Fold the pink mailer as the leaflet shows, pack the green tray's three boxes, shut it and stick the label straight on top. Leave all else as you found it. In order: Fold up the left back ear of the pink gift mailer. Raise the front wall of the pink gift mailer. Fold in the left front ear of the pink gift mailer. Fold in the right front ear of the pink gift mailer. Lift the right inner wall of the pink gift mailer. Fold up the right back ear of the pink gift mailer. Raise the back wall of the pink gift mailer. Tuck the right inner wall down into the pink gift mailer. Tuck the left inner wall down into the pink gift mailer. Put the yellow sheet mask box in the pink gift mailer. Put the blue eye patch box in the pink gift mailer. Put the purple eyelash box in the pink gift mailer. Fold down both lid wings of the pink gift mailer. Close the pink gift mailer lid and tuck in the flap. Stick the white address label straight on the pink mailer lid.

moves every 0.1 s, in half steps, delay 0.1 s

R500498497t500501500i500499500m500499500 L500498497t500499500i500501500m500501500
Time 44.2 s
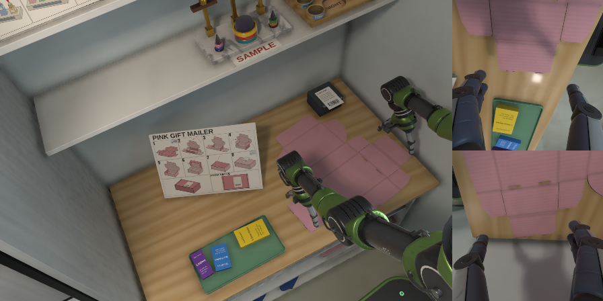C556 R618819460500600500446500584126t500425646i512574647m488574647e641732400 L522827396500600500554500416126t500575645i512426647m488426647e545730342

R495492504499492506500t500509500i500491500m500491500 L498490504506504495500t500491500i500509500m500509500
R484484516497480515500t500512500i500488500m500488500 L494476515515508487500t500488500i500512500m500512500
R470472530498466525500t500511500i500489500m500489500 L487460529526516478500t500489500i500511500m500511500
R458462540500456534500t500510499i500490499m500490499 L482448541536522468500t500489500i500511500m500511500
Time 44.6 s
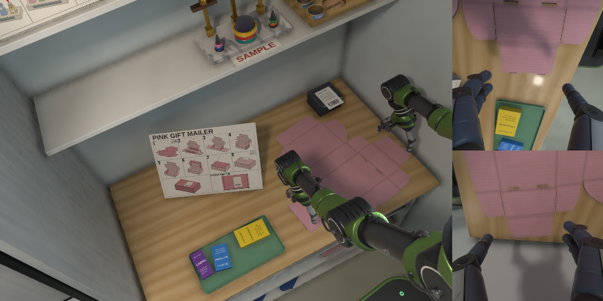C556 R616818462495600499440498580111t500435646i512563647m488563647e641732401 L521825398504600505552502415112t500565646i512436647m488436647e544731341

R447450549502450537500t500511500i500489500m500489500 L477440550542526465500t500489500i500511500m500511500
R441436557504448539500t500511500i500489500m500489500 L476434556546528464500t500489500i500511500m500511500
R432416562505452535500t500512500i500488500m500488500 L478428555548530468500t500489500i500511500m500511500
R427400566509456529500t500511500i500489500m500489500 L478420555551532473500t500489500i500511500m500511500
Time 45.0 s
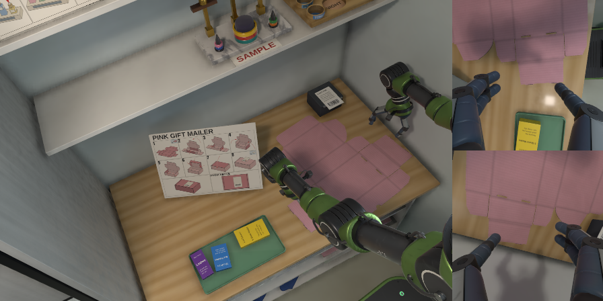C556 R607809471475597495422482560086t500448646i512551647m488551647e639728406 L518815408526593526540514409087t500553646i512449647m488449647e540730340

R424388565512460524500t500511500i500489500m500489500 L478412555553534479500t500489500i500511500m500511500
R425380563514466520500t500511500i500489500m500489500 L479406556554534484500t500489500i500511500m500511500
R426376561517472517500t500504500i500497500m500497500 L480398558554536489500t500497500i500502500m500502500
R429376562520478515500t500515497i500489498m500489498 L479390559554538496500t500486498i500511499m500511499
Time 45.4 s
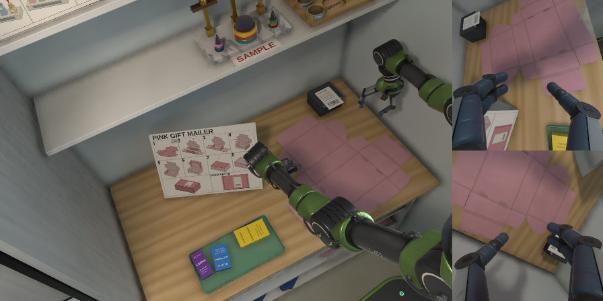C556 R594791482463593494414468539060t500461646i512538647m488538647e635719413 L515800418544577545525538411061t500540646i512461647m488461647e534727340

R429376562525486511500t500504499i500497499m500497499 L479382559552538503500t500497499i500502499m500502499
R432376562526492509500t500514497i500489498m500489498 L480376561549536509500t500487497i500511498m500511498
R432378562529496510500t500496501i500501501m500501501 L482372559544534515500t500502500i500500501m500500501
R430378563533498512500 L483372558542532519500t500503501i500499501m500499501
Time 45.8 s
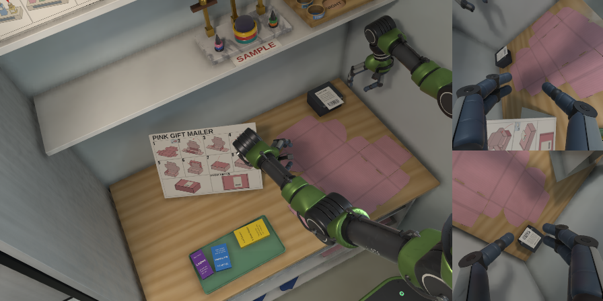C556 R581770494457590503413458527042t500472644i512530645m488530645e629711418 L511780429554563555505563423045t500530644i512469646m488469646e531724341

R440394556530500511500 L485370557538530523500
R454418541523500509500 L486370556531526528500
R475450523515500506500 L489388546525520526500
R491476510 L494416534517512520500
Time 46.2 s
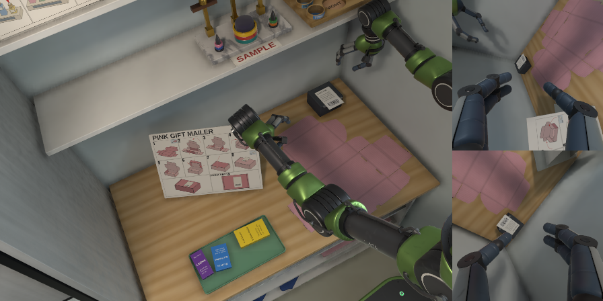C556 R571753503452586517416449518051t500465645i512533647m488533647e625704420 L508758440555559559482577439052t500535645i512466647m488466647e530720345

L497450518510508512500
L499472508
L500488503503502503500
hold
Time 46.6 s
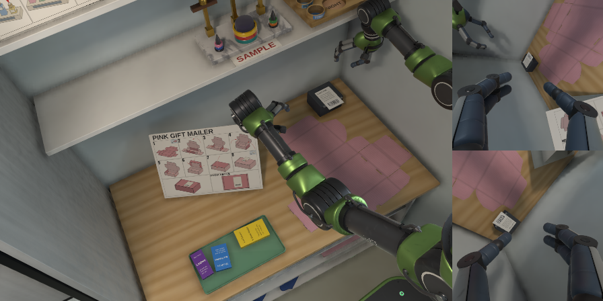C556 R570751505451585519416448517051t500465645i512533647m488533647e624703421 L507750443554560560474579445052t500535646i512466647m488466647e530717348

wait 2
R502498496
hold
R502496493 L502498496
L503496495
R502496493
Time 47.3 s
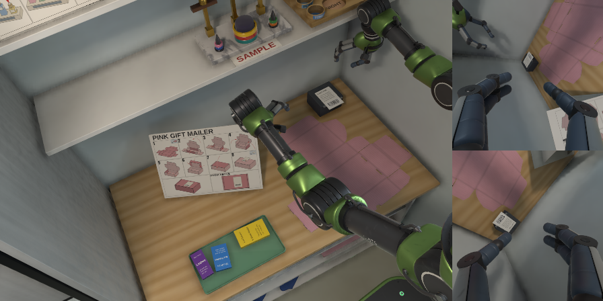C556 R570751504451585519416448517051t500465645i512533647m488533647e624704420 L507749444553560560473579445052t500535646i512466647m488466647e530717349

hold
L502498496
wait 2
B497501498
B488505493
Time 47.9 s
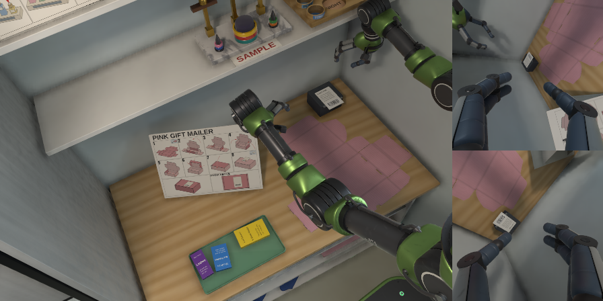C556 R570751504451585519416448517051t500465645i512533647m488533647e624704420 L507749443554560560473579445052t500535646i512466647m488466647e530718348

R503496495 B473511486
B460517479
B450521475
B447522472
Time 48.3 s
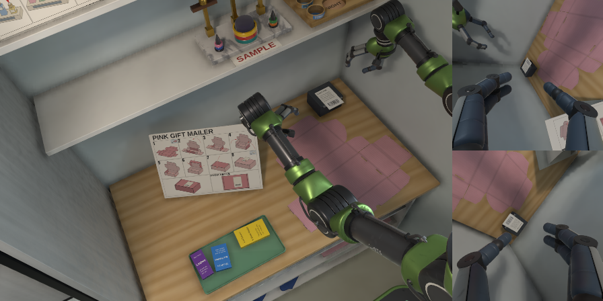C556 R582752495452585521417448522052t500465645i512533647m488533647e631705410 L516750437556560557471579446052t500535646i512466647m488466647e534718341

B448522473
B455519476
B465515482
B480508489
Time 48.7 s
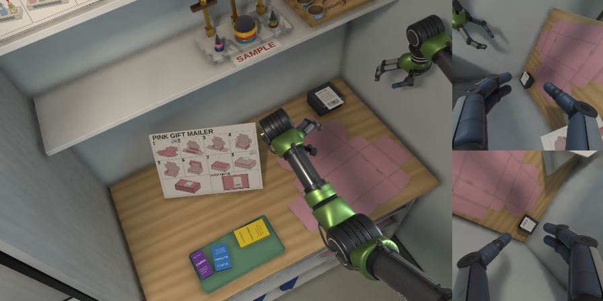C556 R600750473453585525419448527052t500465645i512533647m488533647e642704387 L531748420560559553467579449052t500535646i512466647m488466647e541718326

hold
hold
hold
hold
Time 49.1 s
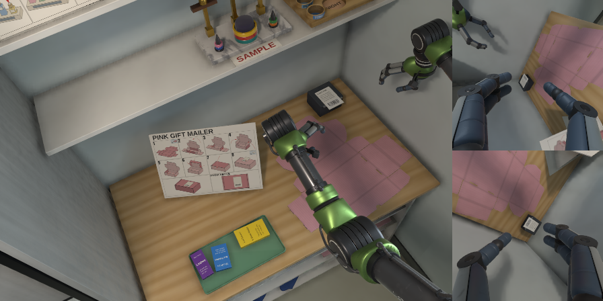C556 R602752472454585525419448528052t500465645i512533647m488533647e645703382 L532750420561560552467579448052t500535646i512466647m488466647e542717323

hold
hold
hold
hold
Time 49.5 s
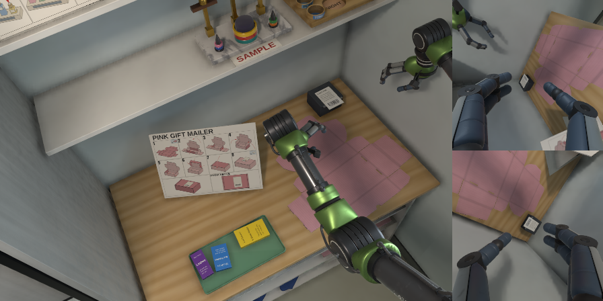C556 R603751471454585525419448528052t500465645i512533647m488533647e645705381 L532749419561560552466579449052t500535646i512466647m488466647e542718322

hold
hold
hold
hold
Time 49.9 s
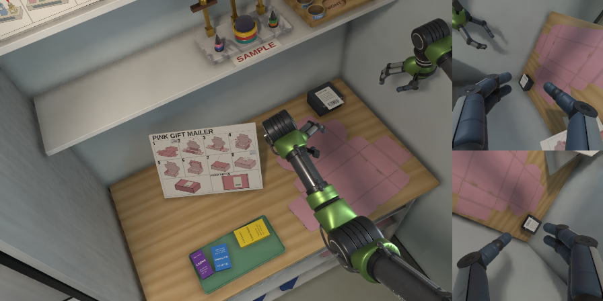C556 R602751472454585525419448528052t500465645i512533647m488533647e645704381 L532749420561560552466579449052t500535646i512466647m488466647e542718322

hold
R502500493 L501500494
R502510496e497500505 L500510497e497504505
R500522497e497512505 L500522500e497514505
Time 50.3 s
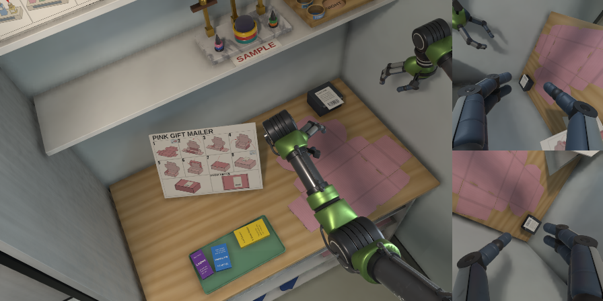C556 R603751471454585525419448528052t500465645i512533647m488533647e645704381 L532749419561560552466579449052t500535646i512466647m488466647e542718322

R502532499e497524505 L502532499e497528505
R500540497e497534505 L502540499e498536504
R500548497e498540504 L502550496e498544504
R502558496e498544504 L502558496e498548504
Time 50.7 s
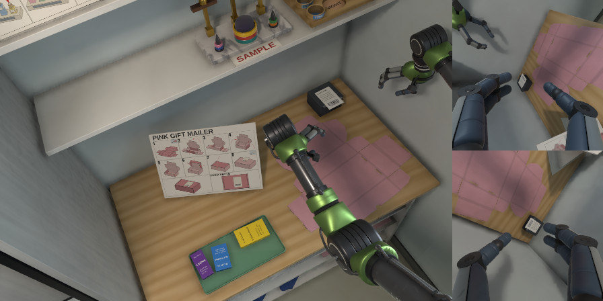C556 R603757472454585525419448528052t500465645i512533647m488533647e645709381 L532755419561560552466579449052t500535646i512466647m488466647e542722322

R502560496e498544504 L502562496e498548504
R502556496e498544504 L500556497e498546504
R500552497e498542504 L500552497e498546504
R500550497e498544504 L500550497e497546505
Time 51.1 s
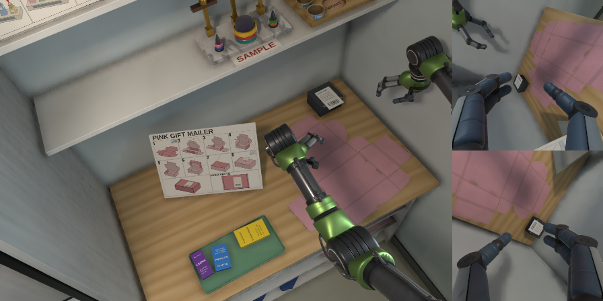C556 R603767471454585525419448528052t500465645i512533647m488533647e645718381 L532766419561560552466579449052t500535646i512466647m488466647e542732322

R500550497e498544504 L500552497e498548504
R502552496e498546504 L500552497e498548504
R502550496e498544504 L500550497e498548504
R502552496e498544504 L500550497e498546504
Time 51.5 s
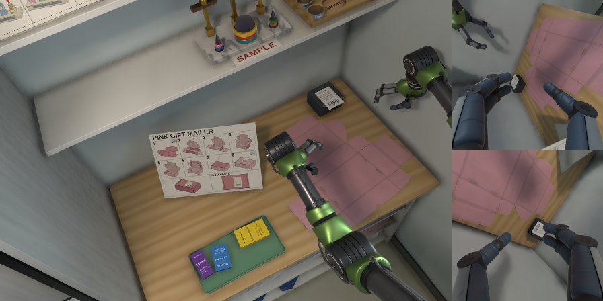C556 R603777471454585525419448528052t500465645i512533647m488533647e645727381 L532775419561560552466579449052t500535646i512466647m488466647e542741322

R502550496e498542504 L500550497e498546504
R500548497e498542504 L502548496e498546504
R500546497e497542505 L502548496e498546504
R500548497e498544504 L503550497e498546504
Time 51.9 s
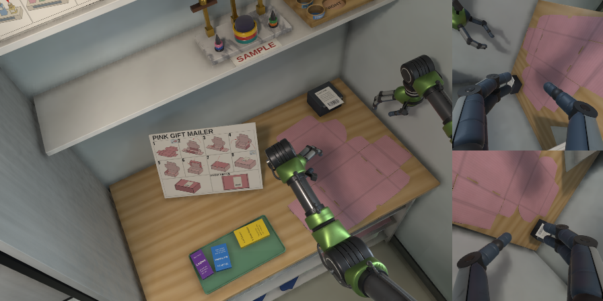C556 R603786471454585525419448528052t500465645i512533647m488533647e645736381 L532784419561560552466579449052t500535646i512466647m488466647e542749322

R502550496e498544504 L502550499e497546505
R502552496e498546504 L502552499e497546505
R502552496e498546504 L500552497e498548504
R500550497e498544504 L500550497e498548504
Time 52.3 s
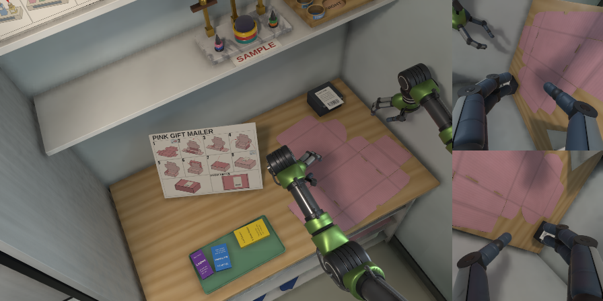C556 R603794471454585525419448528052t500465645i512533647m488533647e645745381 L532793419561560552466579449052t500535646i512466647m488466647e542758322

R500550497e498544504 L500550497e498548504
R500552497e498544504 L500552497e498548504
R502550496e498546504 L500552497e498548504
R502550496e498546504 L500552497e498548504
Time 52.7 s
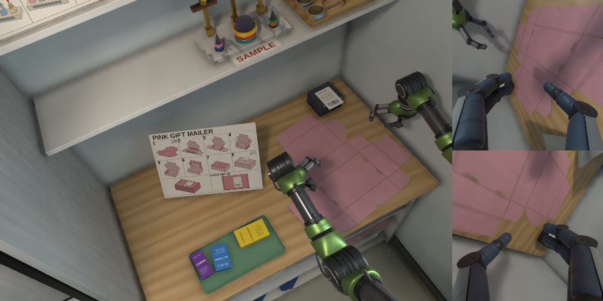C556 R602804471454585525419448528052t500465645i512533647m488533647e645754381 L532802419561560552466579449052t500535646i512466647m488466647e542768322

R502550496e498546504 L500550497e498548504
R500550497e498544504 L500550497e498548504
R500550497e498544504 L500550497e498548504
R500548497e498544504 L502548499e498548504
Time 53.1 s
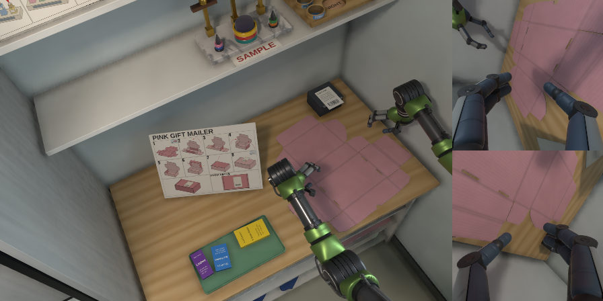C556 R603813471454585525419448528052t500465645i512533647m488533647e645763381 L532811419561560552466579449052t500535646i512466647m488466647e542777322

R502544496e498546504 L502544499e498546504
R502536496e498542504 L502536499e497544505
R502526496e498530504 L500526497e497532505
R500516497 L502516496
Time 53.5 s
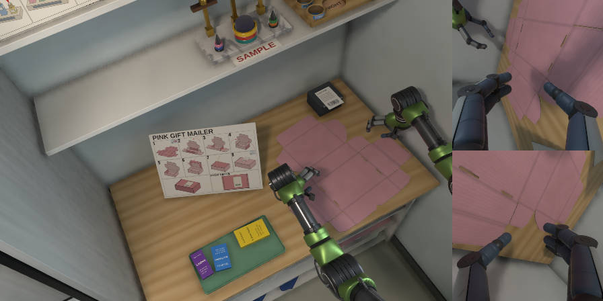C556 R603820471454585525419448528052t500465645i512533647m488533647e645772381 L532819419561560552466579449052t500535646i512466647m488466647e542785322

hold
hold
hold
hold
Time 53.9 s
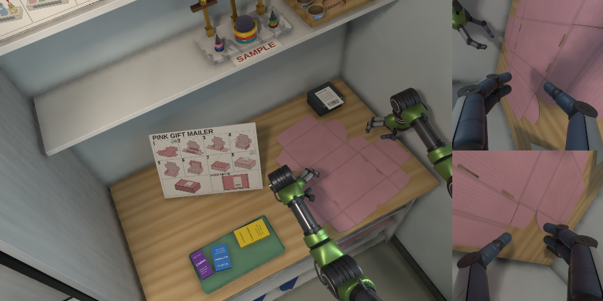C556 R602822471454585525419448528052t500465645i512533647m488533647e645774381 L532820419561560552466579449052t500535646i512466647m488466647e542788322

R496520511507502502500 L494514508497494505500
R491542526515504503500 L484530518493488514500
R483570545526502507500 L476550530489480522500
R479584554532500507500 L469564538489478527500
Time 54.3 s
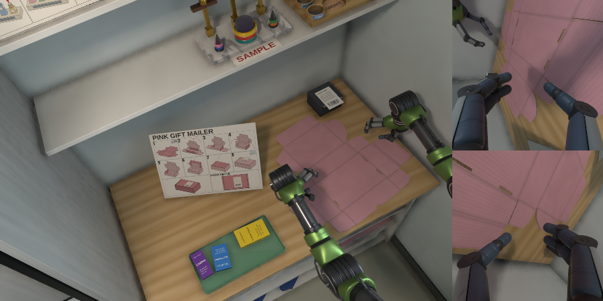C556 R601826474453583530420446527052t500465645i512533647m488533647e645774381 L530823421556563553465576445052t500535646i512466647m488466647e542787323

R480590545532496504500 L468574542491480533500
R485582528528496500500 L468576540494484536500
R491560510520496496500 L481570527494486534500
R497538500513496494500 L490558513494488524500
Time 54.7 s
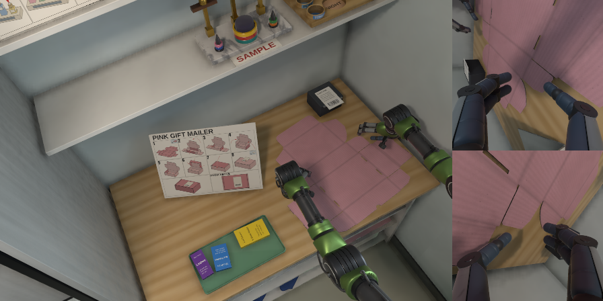C556 R598841482451576542421441516052t500465645i512533647m488533647e644773381 L525836429538575554459566438052t500535646i512466647m488466647e544782328

R499518496 L500544503494490515500
L500528500496492508500
L502516499
Rt500497501
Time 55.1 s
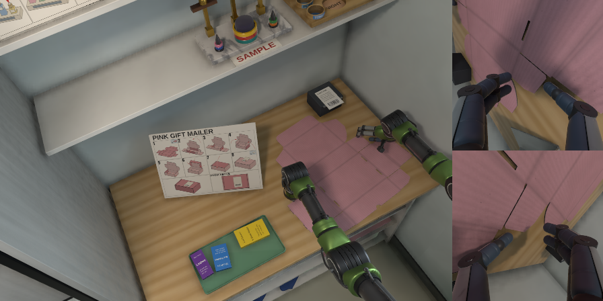C556 R598844483452575545419442512049t500467645i512533647m488533647e643773381 L524843430528579554457560433051t500534645i512466647m488466647e546780330

Rt500496501
L502504499
Rt500495502 Lt500503501
hold
R501504492t500494502 L505502496t500504501
R500500484500500500500t500494501 L511498494
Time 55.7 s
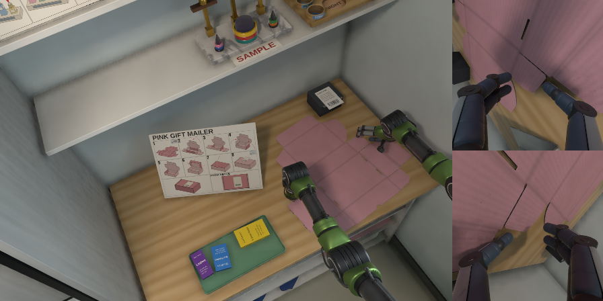C556 R598843483453576545419442512049t500467645i512533647m488533647e642773381 L524843430527580554457560433050t500533645i512466647m488466647e547780331

R501500476t500494501 L514496488
R502500467500502500500t500494500 L510496481500502500500t500504501
R502500459498504501500t500494500 L501498476502504499500t500504500
R497500453498506501500t500494500 L491498471502506499500
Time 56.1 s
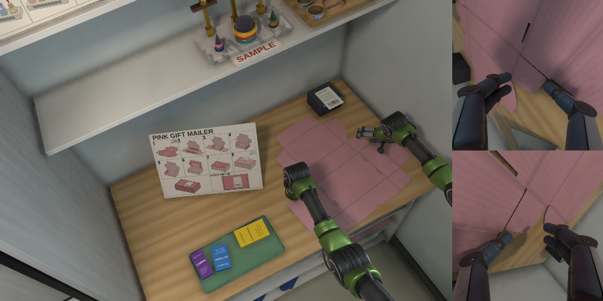C556 R598843480453576545419443512051t500466646i512533647m488533647e643779377 L525843429527580554456560433052t500535646i512466647m488466647e548783329

R492502447498508501500 L482500468502508499500t500503500
R488504442498508501500 L475500466500508500500
R487504438500510500500 L469500463499510498500
R486504433500510500500t500497500 L471500462500510500500
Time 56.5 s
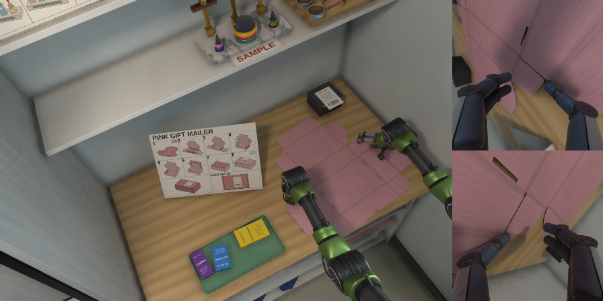C556 R597843473455575547420442515053t500463646i512533647m488533647e644789370 L523843424529580553454560435053t500536646i512466647m488466647e547787325

R485504432498510501500t500498500 L471500462500510500500t500502500
R485504432498510501500 L471500462500510500500
R486504436498508501500 L472500463500510500500
R487504441498508501500t500498500 L476500468500508500500t500502500
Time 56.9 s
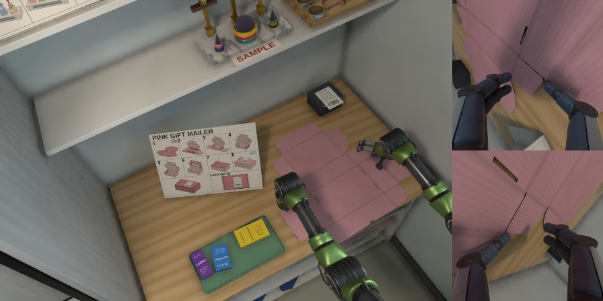C556 R595843462458575550421442520053t500463645i512533647m488533647e644797361 L518843418532580551450560438053t500536645i512466647m488466647e545790322

R489502449498506501500 L480500473500506500500
R491502458498506501500t500498501 L485500479500506500500t500501500
R494500474t500498501 L488498486
R498498488t500499501 L491494495
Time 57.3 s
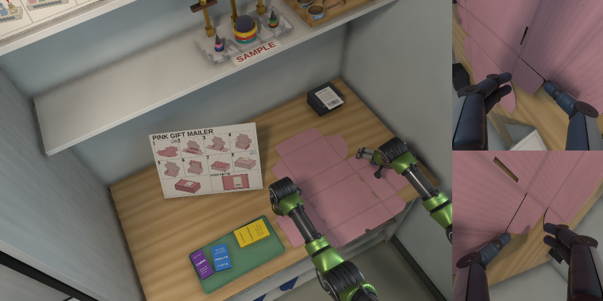C556 R593843454459575552422442523053t500464645i512533647m488533647e645802355 L514843413535580550448560440052t500535645i512466647m488466647e543792319

R500490500 L493486501
R501480502t500499500 L494476502
R501474502 L497472500t500499500
R502476499t500501499 L500476497
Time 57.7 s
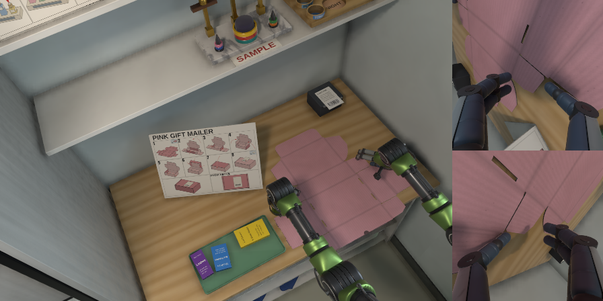C556 R592842453460576552422442524053t500463646i512533647m488533647e645802354 L512841413535580549447560440053t500537645i512466647m488466647e542791319

hold
R502492499t500502500
Rt500501500
hold
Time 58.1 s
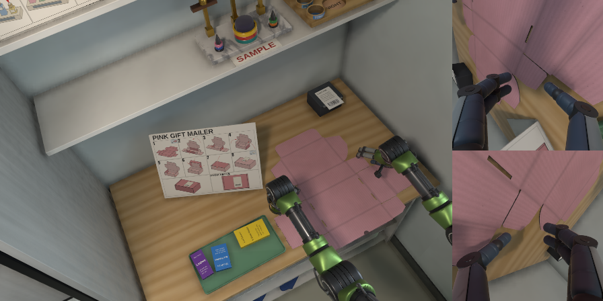C556 R592839453460575552422442524052t500464645i512533647m488533647e644802355 L512839413535580549447560440053t500536645i512466647m488466647e542791319

hold
hold
hold
R502500499
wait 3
R499496496500516503500t500496500i500504500m500504500 L495498507507516502500i500501500m500501500
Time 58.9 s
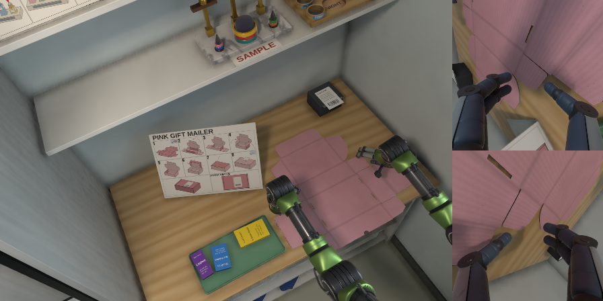C556 R592839453460576552422442524051t500465645i512533647m488533647e644802355 L512839413535580549447560440053t500536645i512466647m488466647e542791319

R497494490499534508500t500492500i500509500m500509500 L489498515515532506500t500496499i500504499m500504499
R493492482497554513500i500508500m500508500 L487498516516536507500t500499500i500501500m500501500
R491492476496566517500 L489498512512528505500t500499500
R490490475497574518500 L494498505507516502500
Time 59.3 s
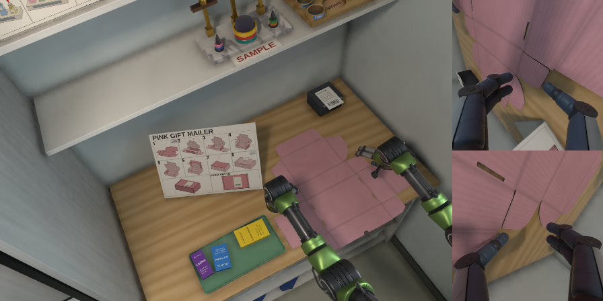C556 R592838452466574557429439536064t500459646i512540647m488540647e643802354 L511839415540578549438562452048t500534645i512468646m488468646e540790320

R490488475498578520500 L497498500
R491486474499580521500
R490486472501580523500
R491488471502580522500
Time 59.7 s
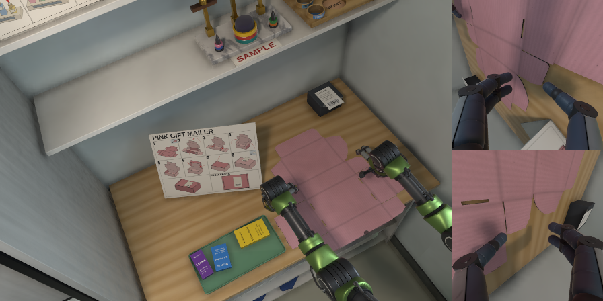C556 R590837449485572567459434563067t500457645i512542647m488542647e640802352 L510839416543576548435563458050t500534645i512467647m488467647e539789320

R489488471501578520500
R483488467497578521500
R476486462491578520500
R473486458485578523500
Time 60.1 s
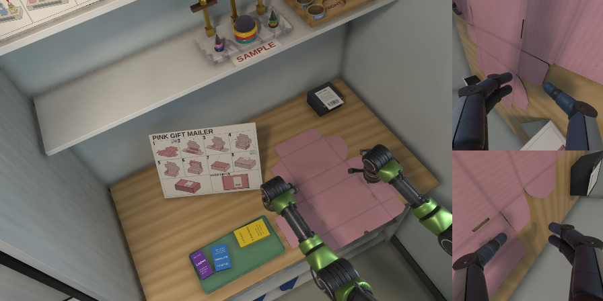C556 R589835444509572569500431572067t500457645i512542647m488542647e637800351 L510839416543576548435563458050t500534645i512467647m488467647e539789320

R466488453481574524500
R440498446470562530500
R411508436458548537500
R391516432451540544500
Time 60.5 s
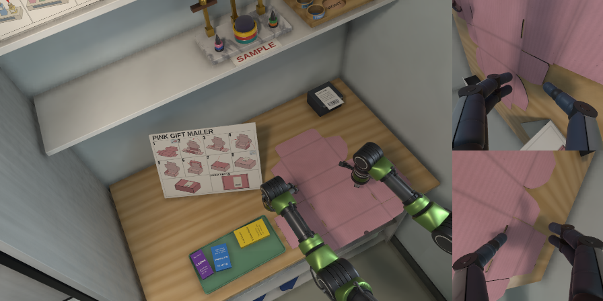C556 R583834436525581553541441570068t500457645i512542647m488542647e631796354 L510839416543576548435563458050t500534645i512467647m488467647e539789320

R387520433447540546500
R392524436447542546500
R402528441448542543500
R427536456457534533500
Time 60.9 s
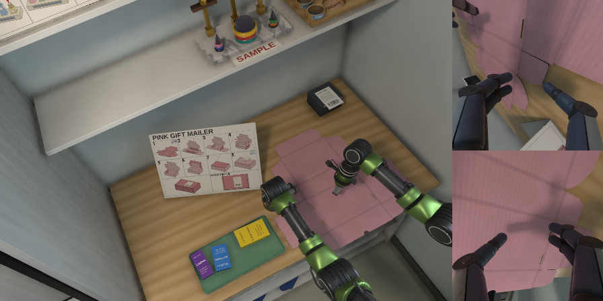C556 R563837424512597522569476569068t500457645i512542647m488542647e626788359 L510839416543576548435563458050t500534645i512467647m488467647e539789320

R455544475470522520500
R481544490485512510500
R495540494
R500528497
